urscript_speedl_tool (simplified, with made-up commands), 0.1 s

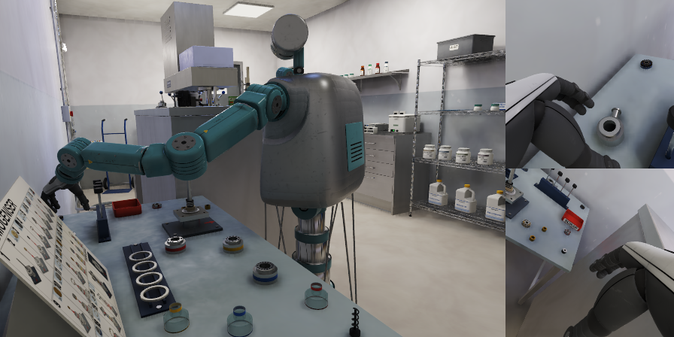R 56 45 1551, 0 100 0, -98 0 -20, 96, tips 15 -12 123, 21 106 124, 4 106 125. L -541 266 939, 4 89 46, 100 -2 -5, 77, tips 15 0 124, 24 -92 125, 6 -93 125. Base. Camera 393, -1 18 98, 100 3 0

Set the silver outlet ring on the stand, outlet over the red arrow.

right: speedl(in_tool([0.000, 0.000, 0.000, 0.00, 0.00, 0.00]), a=5)
right: rq_move(0)
right: set_thumb([0.000, 0.000, 0.000])
right: set_index([0.000, 0.000, 0.000])
right: set_middle([0.000, 0.000, 0.000])
left: speedl(in_tool([0.000, -0.130, 0.211, 0.16, 0.00, -0.33]), a=5)
left: rq_move(50)
left: set_thumb([0.000, 0.000, 0.000])
left: set_index([0.000, 0.000, 0.000])
left: set_middle([0.000, 0.000, 0.000])
set_base([0.000, 0.000, 0.00])
